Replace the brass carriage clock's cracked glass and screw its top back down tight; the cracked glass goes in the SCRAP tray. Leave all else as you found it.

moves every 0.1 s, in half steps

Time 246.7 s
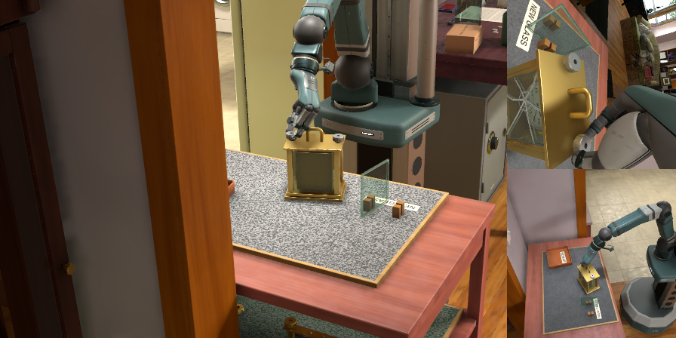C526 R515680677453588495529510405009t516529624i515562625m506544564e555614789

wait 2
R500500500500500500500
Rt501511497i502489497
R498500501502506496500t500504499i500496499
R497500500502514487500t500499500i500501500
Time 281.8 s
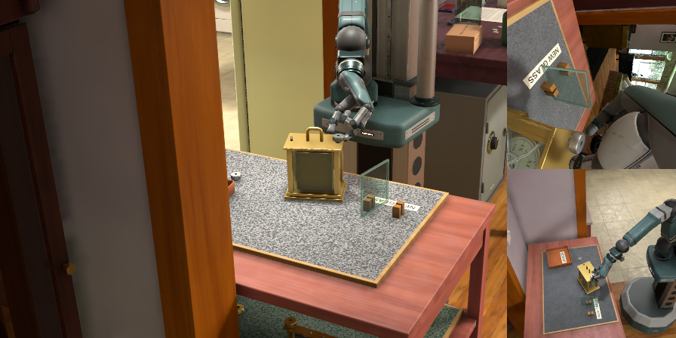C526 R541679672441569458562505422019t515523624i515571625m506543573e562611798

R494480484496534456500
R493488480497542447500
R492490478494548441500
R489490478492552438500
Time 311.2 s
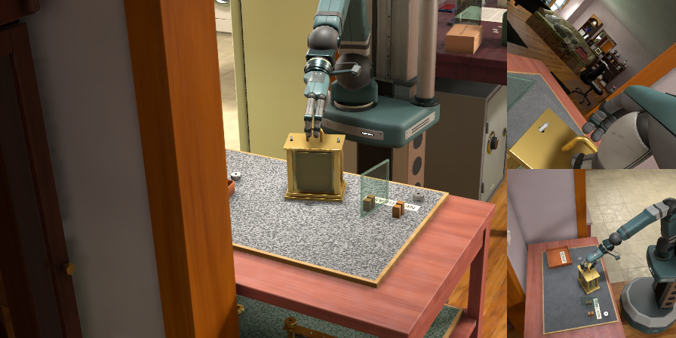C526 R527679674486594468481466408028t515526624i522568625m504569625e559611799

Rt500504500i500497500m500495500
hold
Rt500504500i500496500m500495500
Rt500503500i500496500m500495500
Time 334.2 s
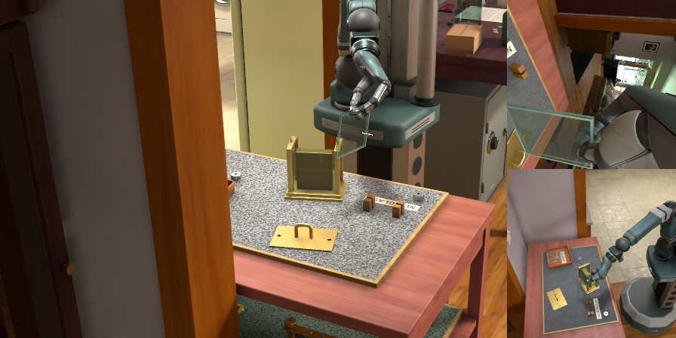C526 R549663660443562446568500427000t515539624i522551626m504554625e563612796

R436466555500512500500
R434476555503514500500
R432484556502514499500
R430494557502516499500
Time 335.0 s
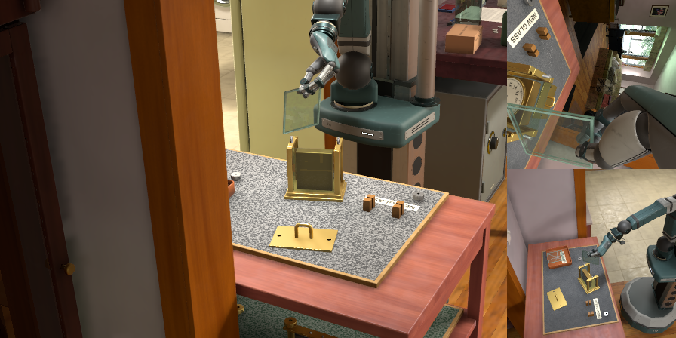C526 R522658684434563460551500414000t515539624i522551626m504554625e563609814

R440542549500516500500
R446554544500514500500
R452564539501512502500
R459572532503510500500
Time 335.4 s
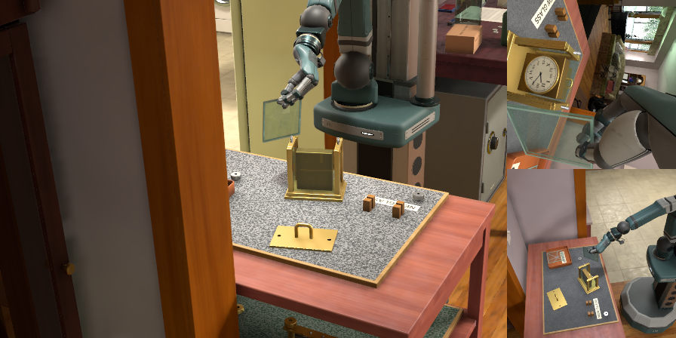C526 R510670695430563468541500409000t515539624i522551626m504554625e563608816

R470580526502508499500
R480580517500506500500
R486578512500504500500
R494566505
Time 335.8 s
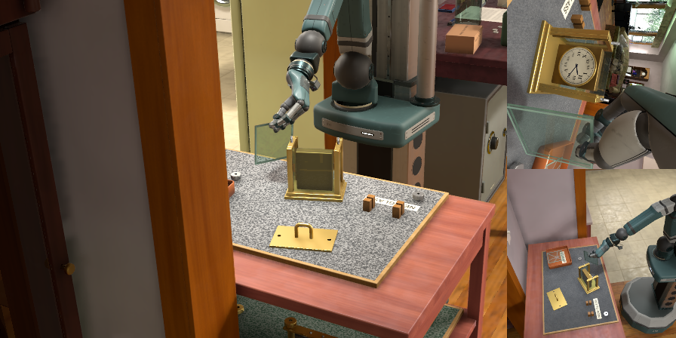C526 R505687699428564472537500407000t515539624i522551626m504554625e561609812

R497546503
R498526501
R500510500
hold
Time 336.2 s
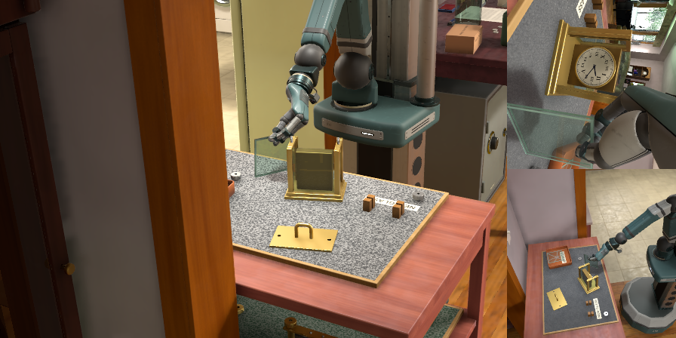C526 R504694700428564472537500407000t515539624i522551626m504554625e559609808

hold
hold
Rt502512496i498490496m501497499
R500500500500502497500t502509497i498492497m501498499
R499498498504506489500t502507497i499493497m500499499
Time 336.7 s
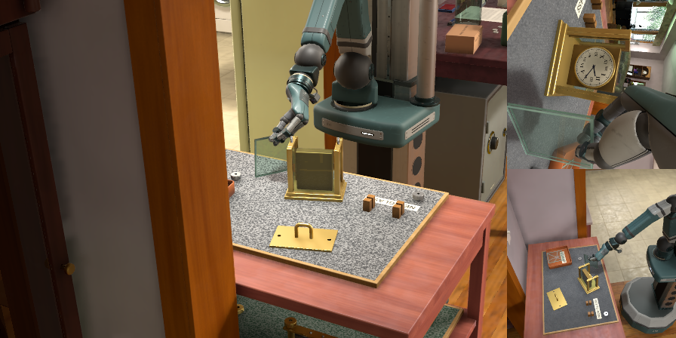C526 R504694700429565473536500407000t515538624i521552626m504555625e559609808

R499496498507512478500t502506498i500494498m500499500
R497496497511516472500t502505498i500495498m500499500
R496496498509518474500t501505499
R495496497508518475500i499496498
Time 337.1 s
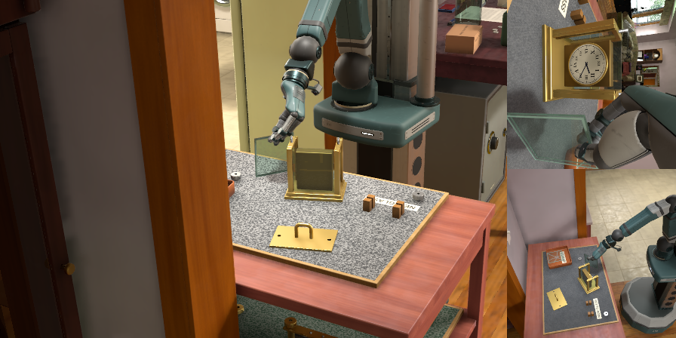C526 R504693700441579485525500403001t515537624i521552626m504555625e559609806

R497496497505518475500t501504499i499496499
R497496497505520475500
R496496498503520476500
R496498498503520479500
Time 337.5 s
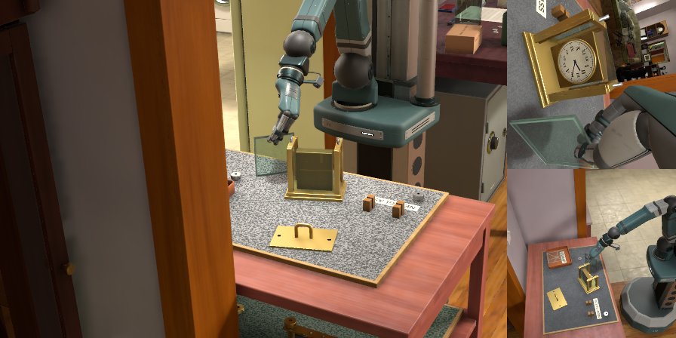C526 R504693699454589495510500400001t516537625i521552626m504554625e557610804

R497498497501520480500i500497499
R497498497501520480500
R496498498500522482500
R494500500500522482500t500504499m500500499
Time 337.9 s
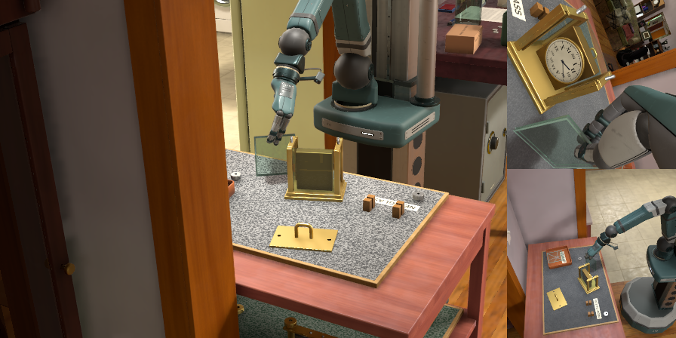C526 R504693699466594501497500400001t516537625i521552626m504554625e556611802

R496498498498522483500
R497498500498522483500
R497498500497522481500
R496498501496522483500
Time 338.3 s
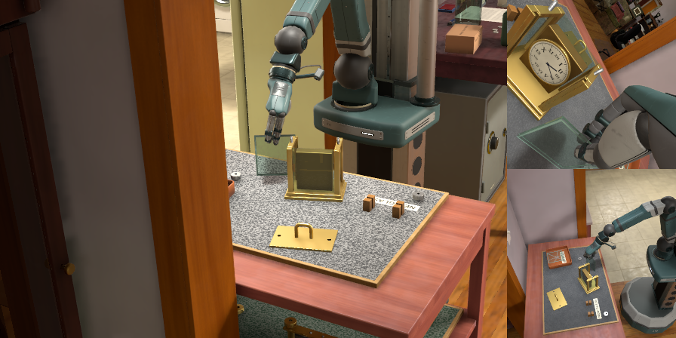C526 R504693699481598504478500402002t516537625i521552626m504555625e555611800

R496500501495520485500
R497500500498514491500
hold
hold
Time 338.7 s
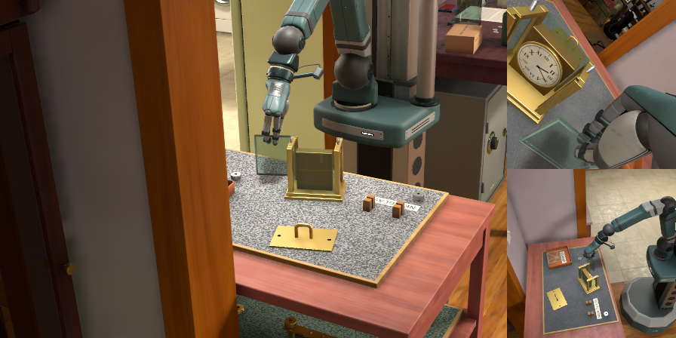C526 R504693699487599504470500405001t516537625i521552626m504555625e554611800

hold
Rt500508498i499494498m500498500
R500498500500500500500t501513496i499490496m500497500
Rt501517494i499488495m500495499
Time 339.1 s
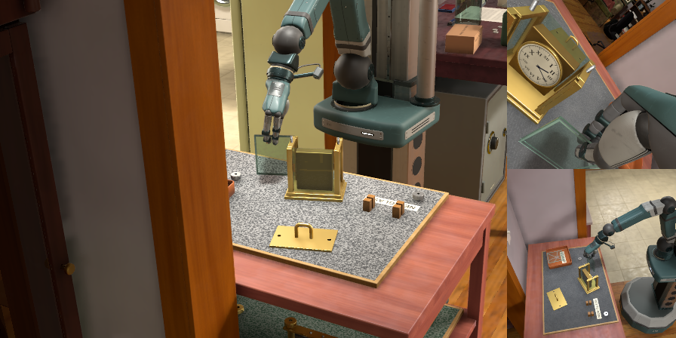C526 R504693699487599504470500405000t515538624i521551626m504554625e554611800

R500496500i499488495
R500482500t502517494i499488495m500495498
R500468500
R501460502
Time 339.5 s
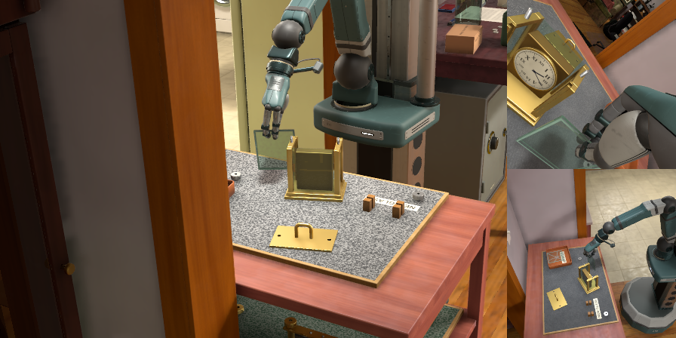C526 R504688699487599504470500405000t515538624i521551626m504554625e555611801

R501464502
R500476500
hold
hold
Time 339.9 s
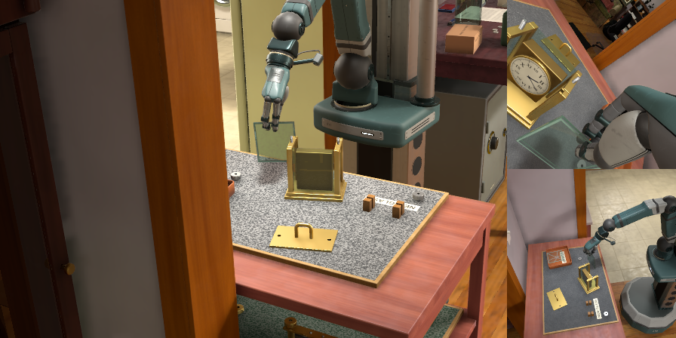C526 R504684699487599504470500405000t515538624i522551626m504554625e555611802

hold
R501518502501492504500
R503536500502486509500
R502540499501490507500
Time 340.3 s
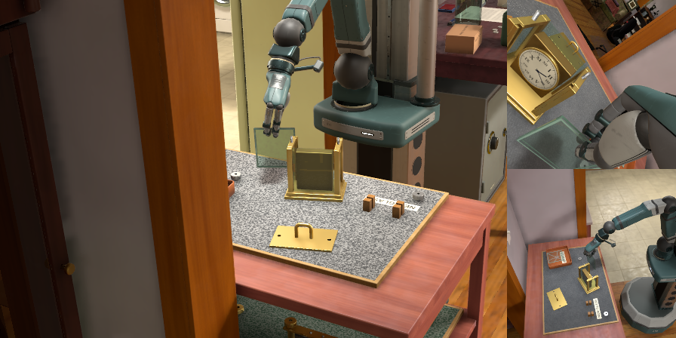C526 R504689699483598504476500403000t515538624i522551626m504554625e555611801

R500534500500496503500
R500520500
hold
hold
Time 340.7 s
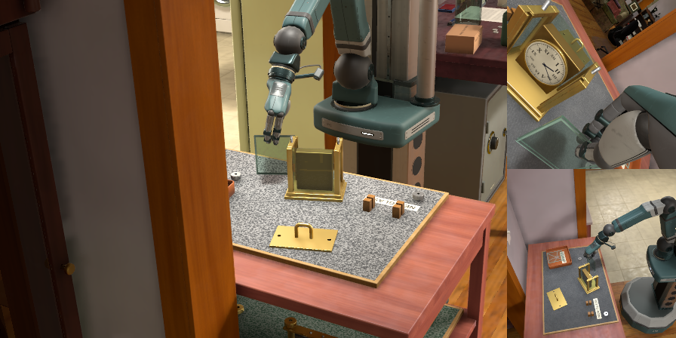C526 R504693699482598504476500403000t515538624i522551626m504554625e554611800

hold
Rt501513495i499490496m501497498
Rt501510497i499492497m501498499
R498500501499510493500t501508497i499493497m500498499
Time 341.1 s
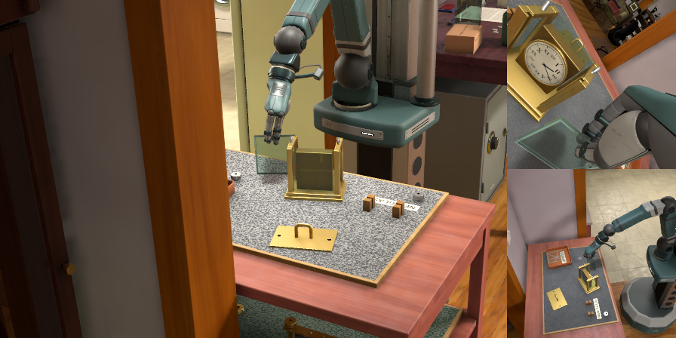C526 R504693699482598504476500403000t515538624i522551626m505554625e554611800

R497500500497518487500t501507498i499494498m500498499
R496498501495522485500t500506498i499495498m500499499
R496498501494524484500
R497500503494524484500t500506499m500499500
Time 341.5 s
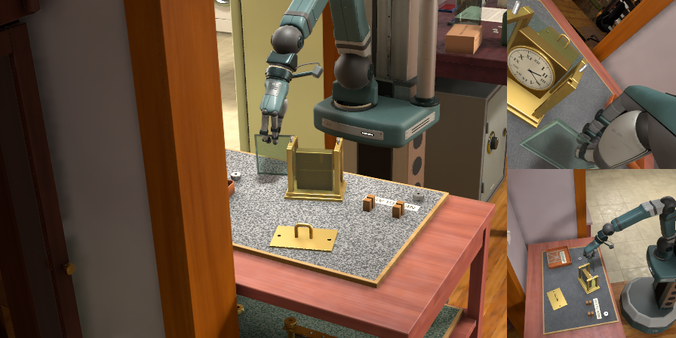C526 R504693699495600502460500409001t515537625i522551626m504555625e554611800

R498500501493522485500t501505499i499496499
R498500501495514491500
hold
hold
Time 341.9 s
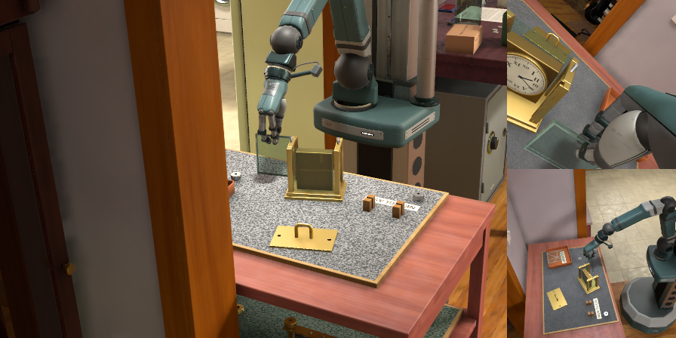C526 R504693699500600500452500412001t515537625i521551626m504555626e554611800

Rt501507498m500498499
Rt501512496i499492497m500497498
Rt502517494i499489496m500495498
R500496500t502518493i499488495m500495498
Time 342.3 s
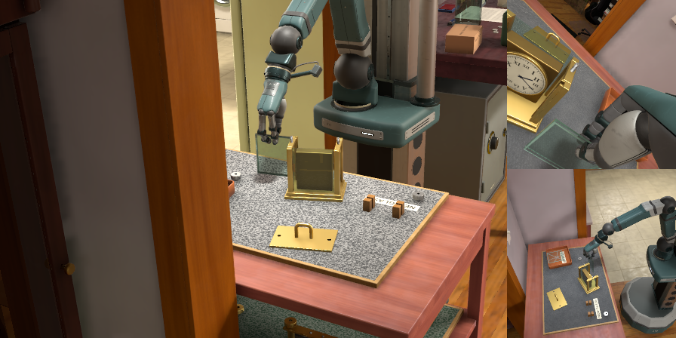C526 R503693699500600500452500412000t515538625i521551626m504554625e554611800

R500482500
R500466500
R500460500
R500462500
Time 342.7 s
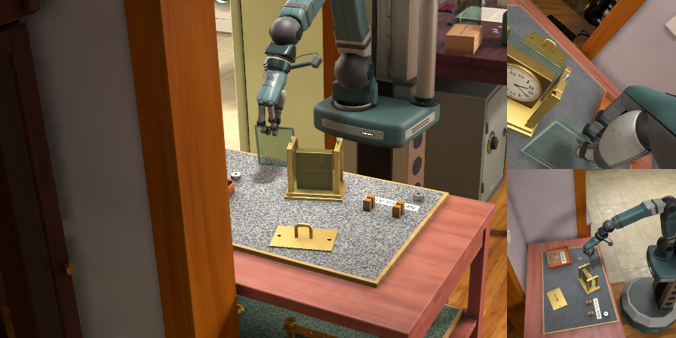C526 R503686699500600500452500412000t515539624i521551626m504554625e555611801

R500476500
hold
hold
hold
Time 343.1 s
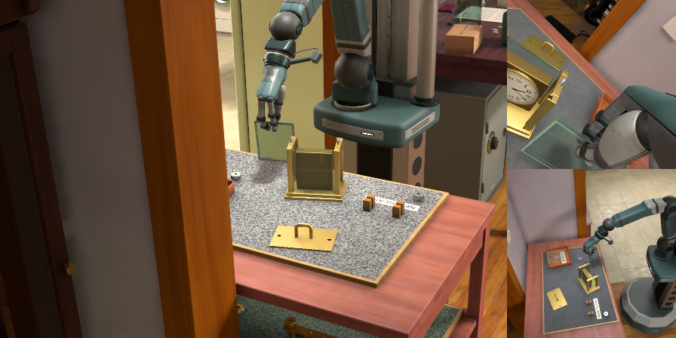C526 R503684699500600500452500412000t515539624i521551626m504554625e555611802

R507480496500498500500
R516458488498496501500
R533438480497494500500
R546430471496492498500
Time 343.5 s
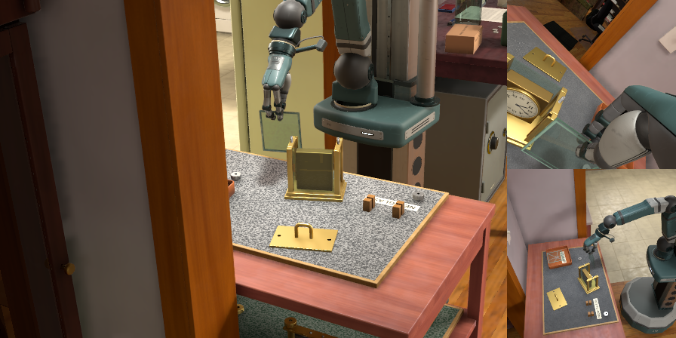C526 R508675696500600498455499411000t515539624i521551626m504554625e556610803

R554428464496490498500
R555428463494488500500
R558432460494488500500
R558438460494490500500
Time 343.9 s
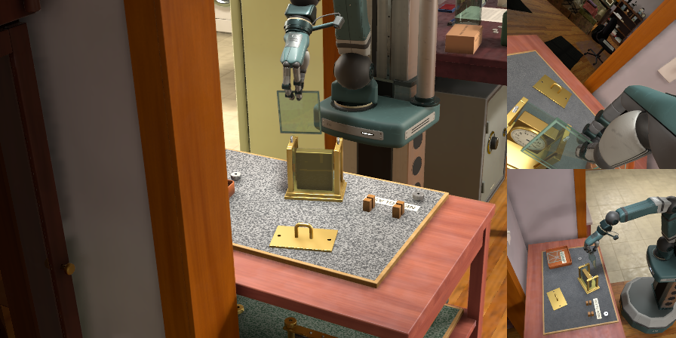C526 R518661689500600495462496408000t515539624i521551626m504554625e558610802

R554458464496490498500
R546480471496492498500
R527504482
R510518494
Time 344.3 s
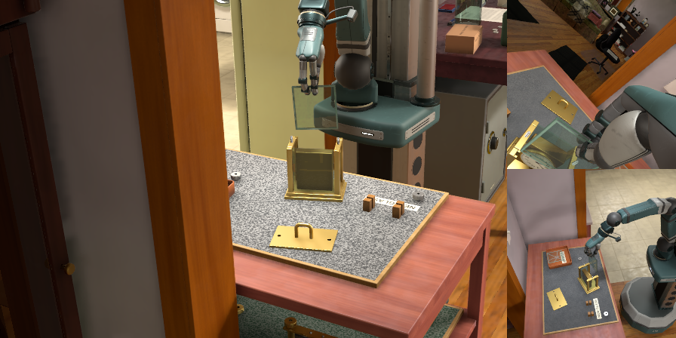C526 R527657683501600493467494406000t515539624i521551626m504554625e558611800

R503516500
R503506500
hold
R500500500
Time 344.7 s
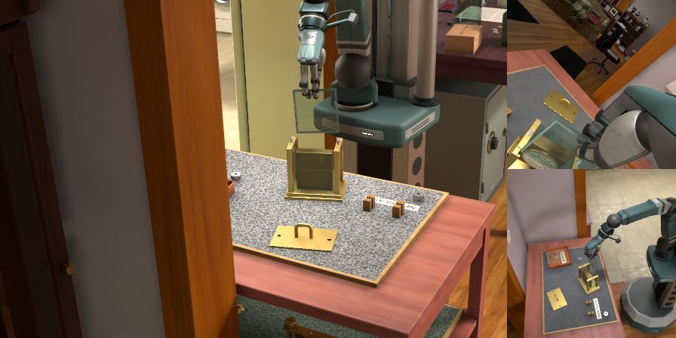C526 R527659682501600493467494406000t515539624i521551626m504554625e558611800

hold
R500502500498500501500
R500504500t503516494
hold
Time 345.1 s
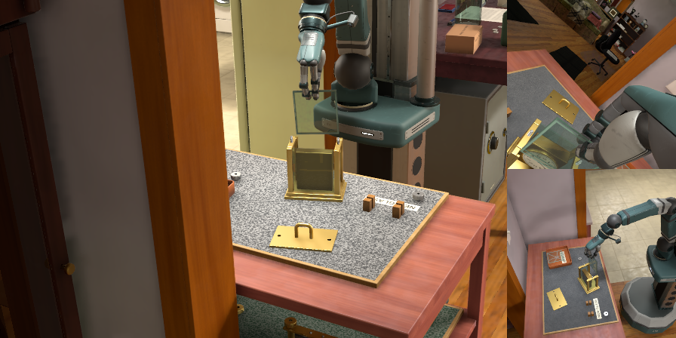C526 R527659682501600492467493406000t515539624i521551626m504554625e559611800

R500502500
hold
hold
R498504501497502500500
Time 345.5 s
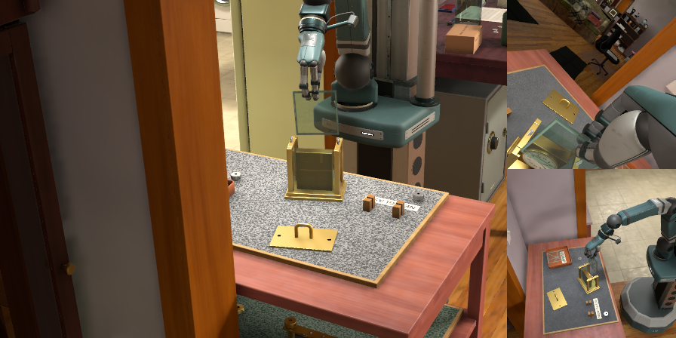C526 R527660682501600492467492406000t515539624i521551626m504554625e559611800

R498510501
R496508501
R496506501
R496508501
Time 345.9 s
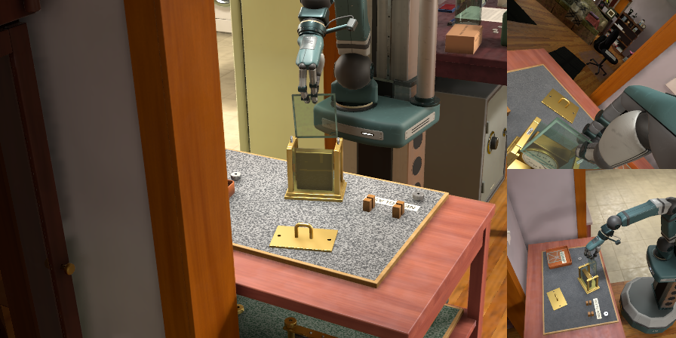C526 R527662682501600491466492406000t515539624i521551626m504554625e559611800

R498508501
R500512500
R500512500
R500508500
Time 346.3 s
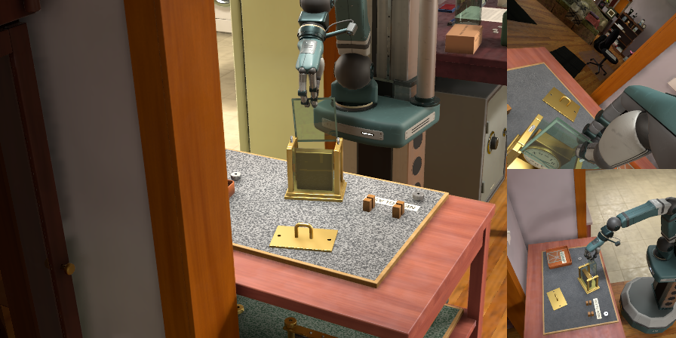C526 R527664682501600491466492406000t515539624i521551626m504554625e559611800

hold
hold
hold
R503510500
R507522499
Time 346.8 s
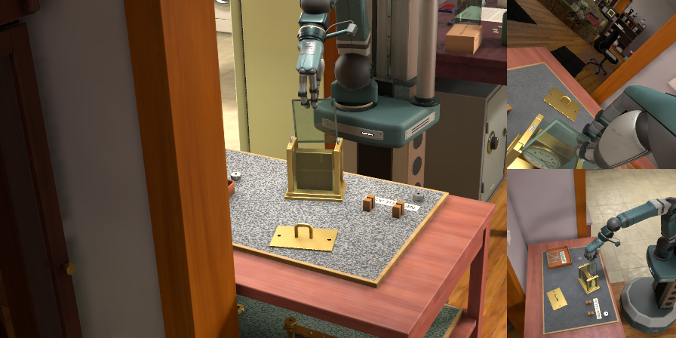C526 R527665682501600491466492406000t515539624i521551626m504554625e559611800

R507528499
R507530499500498500500
R504538499
R503546500
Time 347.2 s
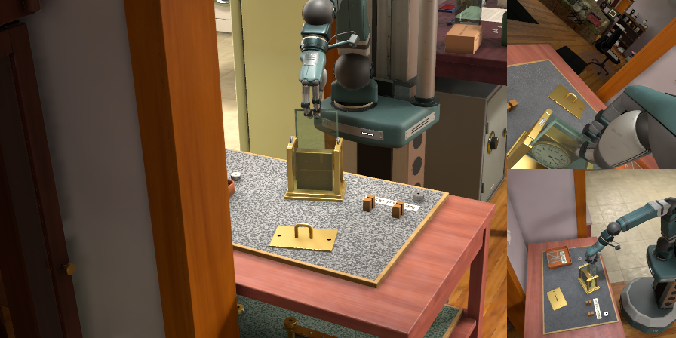C526 R528671682501600491467492406000t515539624i521551626m504554625e559611800

R502550499
R502552499
R500552500
R500546500
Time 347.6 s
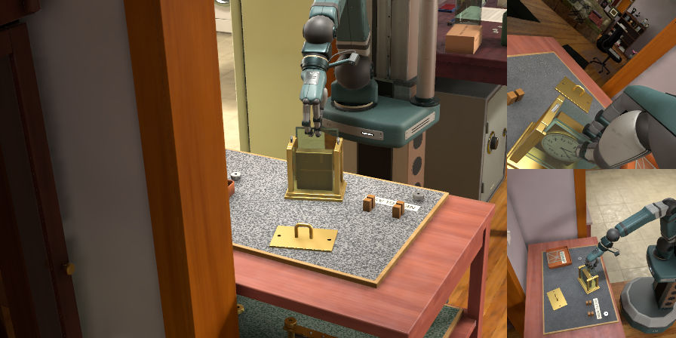C526 R528683682501600491467492406000t515539624i521551626m504554625e558611797

R501534502
R501526502
hold
R500504500
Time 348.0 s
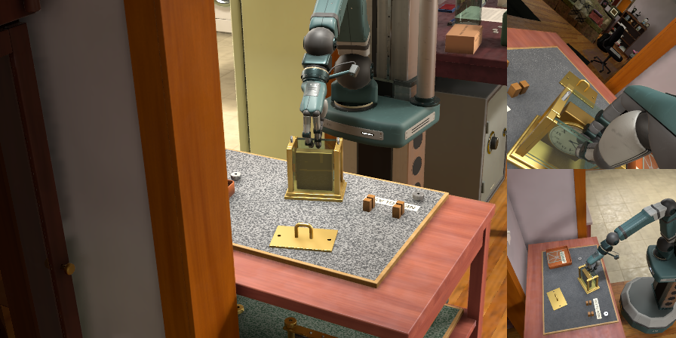C526 R528689682501600491467492406000t515539624i521551626m504554625e557612796

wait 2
Rt501508498i499494498m500497499
Rt500499500i500499500m500499500
Rt500498500i500502500m500502500
Rt500496500i500504500m500504500
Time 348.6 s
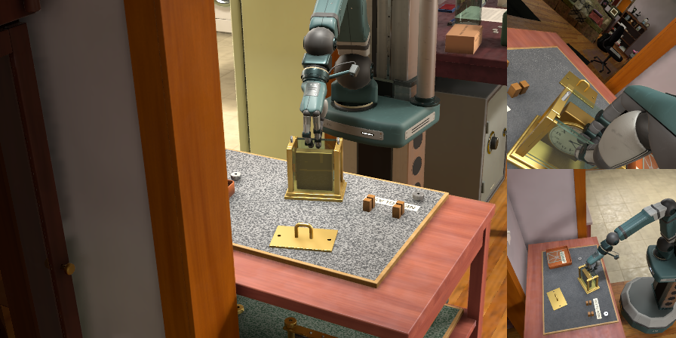C526 R528689682501600491467492406002t515536625i521552626m504555626e557612796

Rt500493499i500512499m500508499
Rm500506500
Rt500498500i500506500
Ri500501500
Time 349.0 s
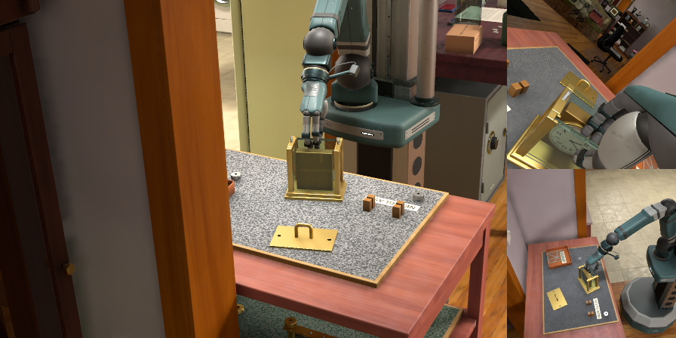C526 R528689682501600491467492406017t515530624i521563625m504562625e557612796

R500494500i500499500
R500484500
R501474502
R500470500
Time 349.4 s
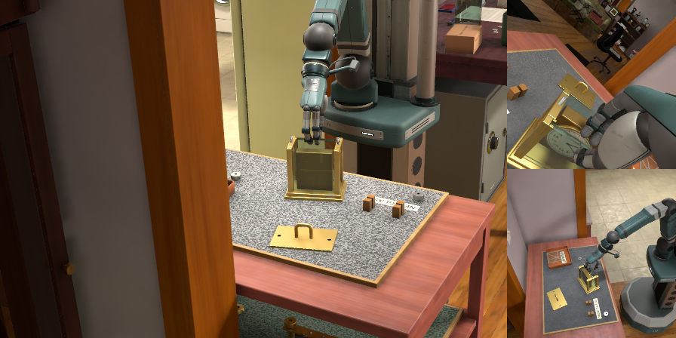C526 R528686682501600491467492406016t515532624i521562625m504562625e558612797

R500476500
hold
hold
hold
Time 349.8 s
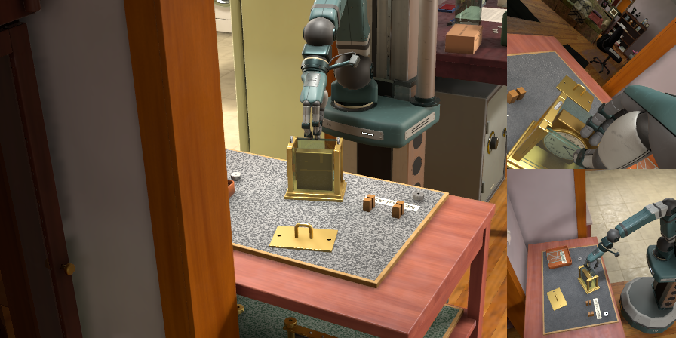C526 R528683682501600491467492406016t515532624i521562625m504562625e558611798

R499478496t500494500i500506500m500506500
R497458484498500501500
R493460448494498502500
R485478412491496505500
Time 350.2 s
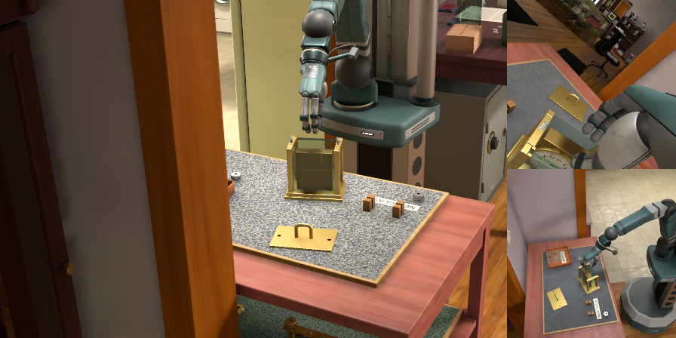C526 R527676675500599488468489406027t515526624i521568625m504568625e557612795

R481504389487494506500
R482526384485494507500
R482542384485496507500
R482552387485496507500
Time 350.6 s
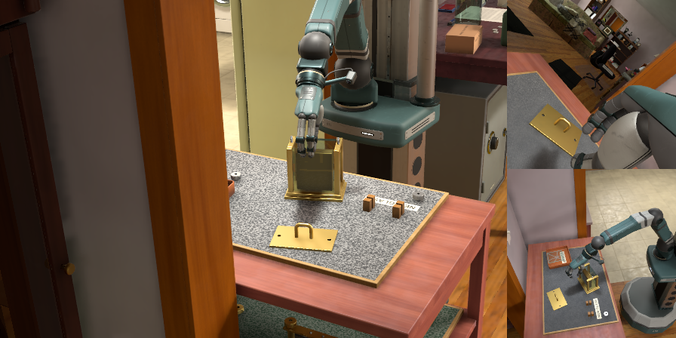C526 R523682650496598479473479406027t515526624i521568625m504568625e553621776

R483558388485496507500
R484560392485496505500
R485564400485498505500
R485564412487498506500
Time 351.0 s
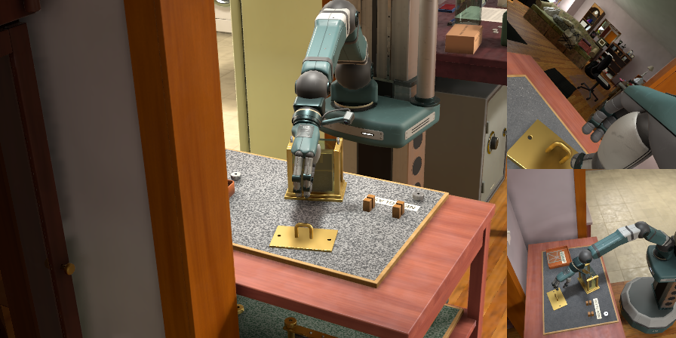C526 R520693630493596472476471407027t515526624i521568625m504568625e548637757

R489556435491498505500
R494542460493498504500
R497522481
hold
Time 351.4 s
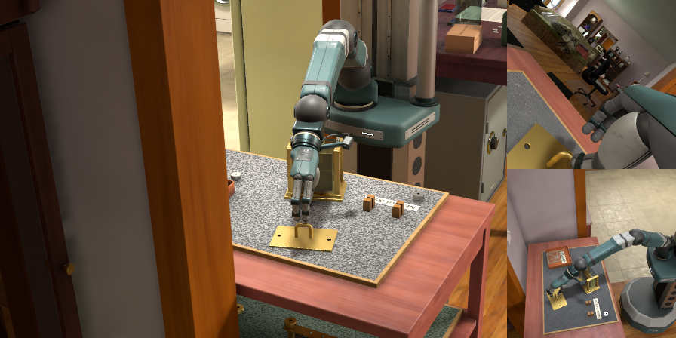C526 R518702620491594467478466409027t515526624i521568625m504568625e547648749

hold
hold
R498518501
R498536501
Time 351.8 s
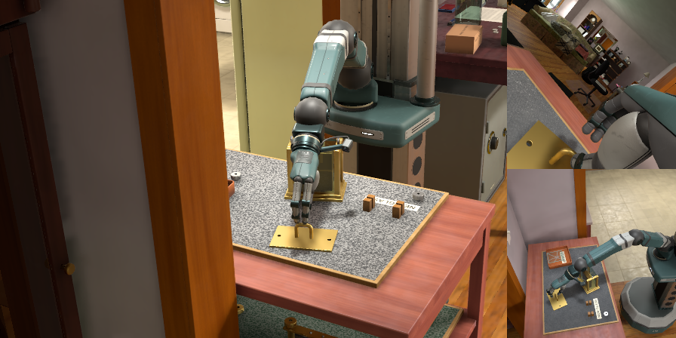C526 R518705620491594467478466409027t515526624i521568625m504568625e547648749

R499540498
R500532500
R500518500
R500506500
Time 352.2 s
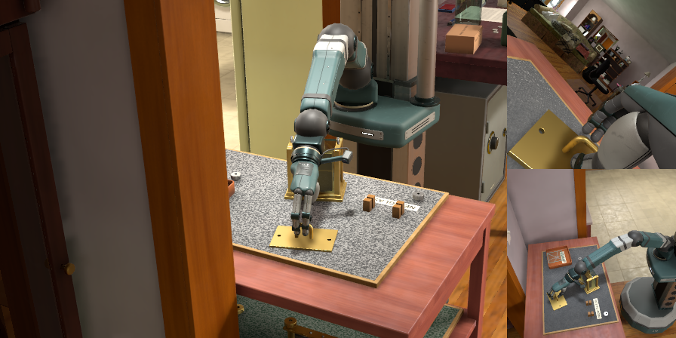C526 R518710620491594467478466409027t515526624i521568625m504568625e546650748

hold
hold
Rt501506500i500495500m500495500
hold
Rt500505500i500495500m500494500
